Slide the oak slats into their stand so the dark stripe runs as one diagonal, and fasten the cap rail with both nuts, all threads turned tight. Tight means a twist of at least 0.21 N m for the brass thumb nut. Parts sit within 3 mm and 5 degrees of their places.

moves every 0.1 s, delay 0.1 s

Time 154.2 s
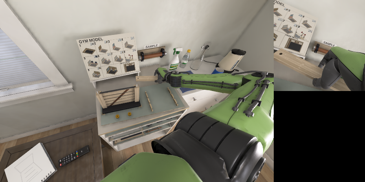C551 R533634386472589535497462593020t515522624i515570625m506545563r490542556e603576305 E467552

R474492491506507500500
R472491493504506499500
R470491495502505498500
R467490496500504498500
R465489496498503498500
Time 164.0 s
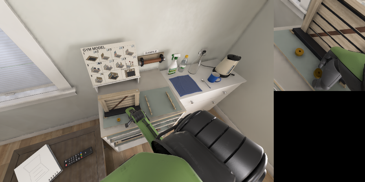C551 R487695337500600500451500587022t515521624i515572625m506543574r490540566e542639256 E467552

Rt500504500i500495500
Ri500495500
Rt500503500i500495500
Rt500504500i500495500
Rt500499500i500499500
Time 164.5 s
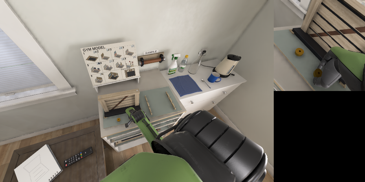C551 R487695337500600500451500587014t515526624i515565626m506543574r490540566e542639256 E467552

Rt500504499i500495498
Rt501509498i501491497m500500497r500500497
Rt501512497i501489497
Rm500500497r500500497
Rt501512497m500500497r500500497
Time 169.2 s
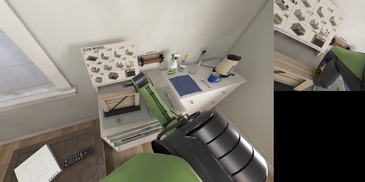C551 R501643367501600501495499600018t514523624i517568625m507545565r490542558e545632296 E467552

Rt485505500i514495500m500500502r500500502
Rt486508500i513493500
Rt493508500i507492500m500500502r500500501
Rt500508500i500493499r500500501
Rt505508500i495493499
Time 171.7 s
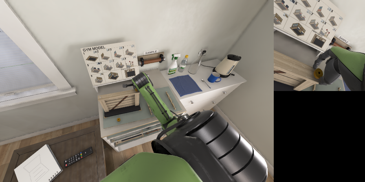C551 R501643367501600501495499600005t499532624i531558626m507545569r490542561e545632296 E467552

Rt506505500i496496499
R499500500t506503500
Rt507503500i496498499
Rt509502499i495499498
Rt511502499i493499498
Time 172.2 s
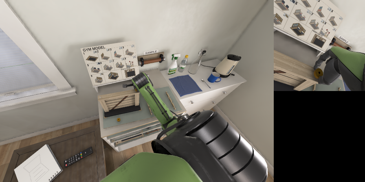C551 R500643367501600501495499600007t502531624i527560626m507545569r490542561e545632296 E467552

Rt511502499i492498499
Rt511504499i492497499
Rt511505499i494496499
hold
Rt505499500i498501500
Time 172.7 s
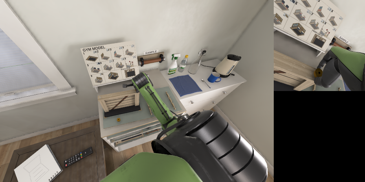C551 R500643367501600501495499600013t514527624i516565626m507545569r490542561e545632295 E467552

Rt504496500i499504500
Rt502496500
Rt495498499i504502499
Rt487501500i511499500
Rt483506500i515494500
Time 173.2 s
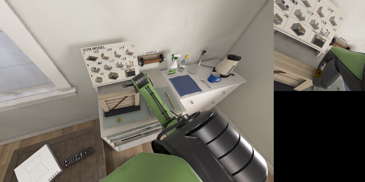C551 R500643367501600501495499600018t511523624i520568625m507545569r490542561e545632296 E467552

Rt486508500i514493500
Rt494509499i506492499
Rt501508499i499493499
Rt505507500i495493499
Rt506505500
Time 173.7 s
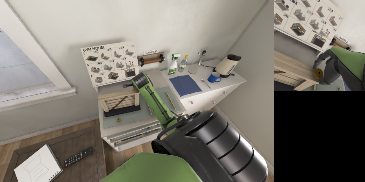C551 R500643367501600501495499600004t499532624i530558625m507545569r490542561e545632296 E467552

Rt506504500i497497499
Rt507503500i496498499
Rt508502500i495499499
Rt510502499i494499499
Rt511502499i493499499
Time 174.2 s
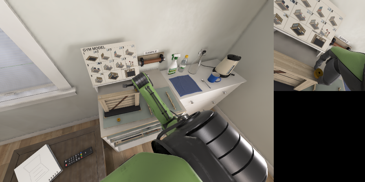C551 R500643367501600501495499600008t504530624i525561626m507545569r490542561e545632296 E467552

Rt511503499i492498499
Rt511505499i493496499
hold
Rt505500499i497500499
Rt503498499i498502499
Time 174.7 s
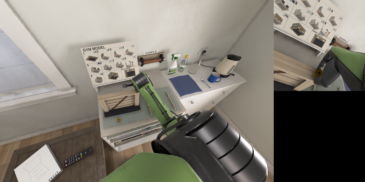C551 R500643367501600501495499600014t514526624i516565626m507545569r490542561e545632296 E467552

Rt503496499i499504499
Rt499497500i502503500
Rt491499500i509501500
Rt484504500i514496500
Rt484508500i515492500
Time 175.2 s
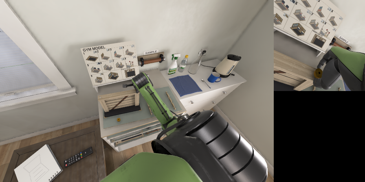C551 R500643367501600501495499600018t508524624i523568625m507545569r490542561e545632296 E467552

Rt491509500i509492500
Rt498508500i501492499
Rt504508500i496493499
Rt505507500i495494499
Rt506504500
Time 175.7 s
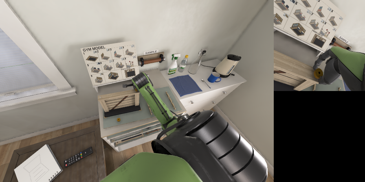C551 R500643367501600501495499600004t500533624i529558625m507545569r490542561e545632296 E467552

Rt506503500i496498499
Rt507502499i495498498
Rt509502499i494499498
Rt510502499i493499499
Rt511503499i493498499
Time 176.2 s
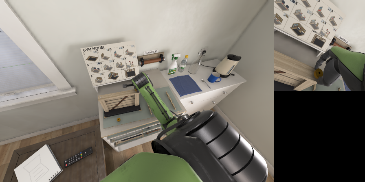C551 R500643367501600501495499600010t505528624i524562625m507545569r490542561e545632296 E467552

Rt511504499i493497499
Rt510506499i495495499
Ri497495499
Rt504499500i498501500
Rt503496499i499504499
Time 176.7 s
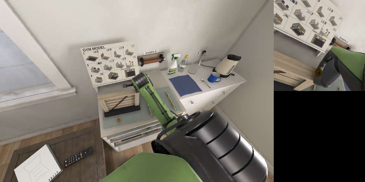C551 R500643367501600501495499600014t515526625i515565626m507545569r490542561e545632296 E467552

Rt500496499
Rt494498500i506502500
Rt486502500i512498500
Rt483507500i516494500
Rt488509500i512492500
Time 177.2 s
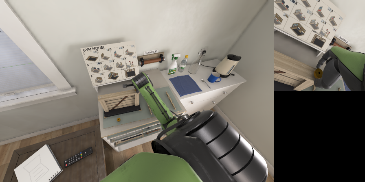C551 R500643367501600501495499600015t504525624i527566625m507545569r490542561e545632296 E467552

Rt495508500i504492500
Rt502508500i498492499
Rt505507500i495493499
Rt506505500
Rt506504499i496497499
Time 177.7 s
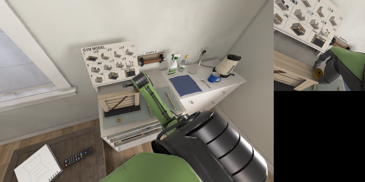C551 R500643367501600501495499600004t500533624i529558626m507545569r490542561e545632296 E467552

Rt507503499i496498498
Rt508502499i494499498
Rt510502499i494499498
Rt511503499i493499499
Rt511504499i493497499
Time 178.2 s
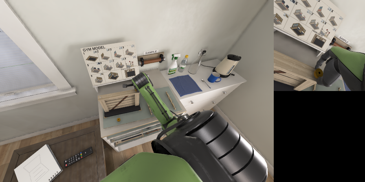C551 R500643367501600501495499600011t507528624i523563625m507545569r490542561e545632296 E467552

Rt510505499i493496499
Rt509506499
Rt505500500i498500500
Rt503497500i499503500
Rt501496500i499504500
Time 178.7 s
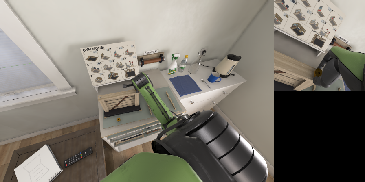C551 R500643367501600501495499600015t516525625i515566626m507545569r490542561e545632296 E467552

Rt497497499i503503499
Rt489500500i510500500
Rt484505500i515495500
Rt484508500i514492500
Rt492509499i507492499
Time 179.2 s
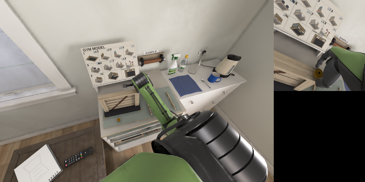C551 R500643367501600501495499600013t501527625i529564626m507545569r490542561e545632296 E467552

Rt500508499i500493499
Rt505508499i496493499
Rt507505500i496494499
Ri497497499
Rt506503500i496498499
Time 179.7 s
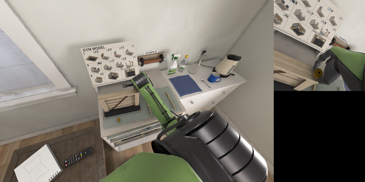C551 R500643367501600501495499600004t501532624i529558625m507545569r490542561e545632296 E467552

Rt507502500i495499499
Rt509502499i494499499
Rt511502499i493499499
Rt511503499i492498499
Rt511504499i493496499
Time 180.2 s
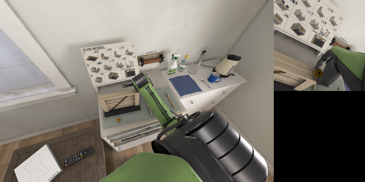C551 R500643367501600501495499600012t508527624i521564626m507545569r490542561e545632296 E467552

Rt509506499i495495499
Rt506501500i497500500
Rt504498500i498502500
Rt503496499i499504499
Rt500497499i501503499
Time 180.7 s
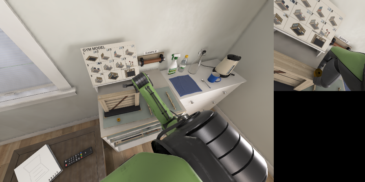C551 R500643367501600501495499600016t516525624i515567626m507545569r490542561e545632296 E467552

Rt492499500i507501500
Rt485503500i513497500
Rt483507500i515493500
Rt489508500i510492500
Rt497508500i503492499
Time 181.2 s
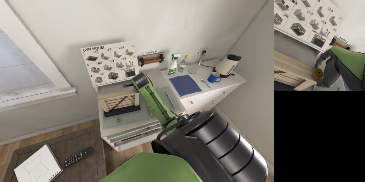C551 R500643367501600501495499600010t499528624i531563626m507545569r490542561e545632296 E467552

Rt504508500i498493499
Rt506507500i496493499
R500500500t506505500i496496500
Rt506503500i496498499
Rt507502499i495498498
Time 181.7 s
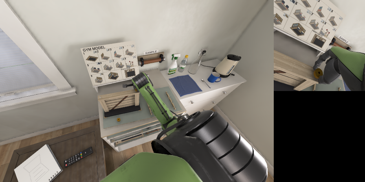C551 R500643367501600501495499600004t501532624i529558626m507545569r490542561e545632296 E467552

Rt509502499i495499498
Rt510502499i494499499
Rt511503499i493498499
Rt510504499i492497499
Rt510505499i494496499
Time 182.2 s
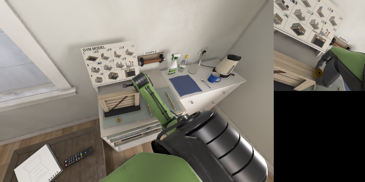C551 R500643367501600501495499600013t510527624i520564626m507545569r490542561e545632296 E467552

Ri496495499
Rt505500500i498501500
Rt503497499i499504499
Rt501496499
Rt495497500i504502500
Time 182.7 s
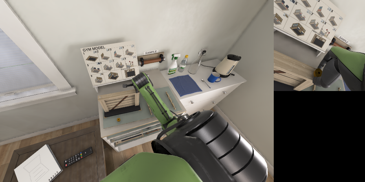C551 R500643367501600501495499600017t517524624i515568625m507545569r490542561e545632296 E467552

Rt488501500i511499500
Rt483506500i515494500
Rt486508500i514492500
Rt494508500i506492500
Rt501508500i499493499
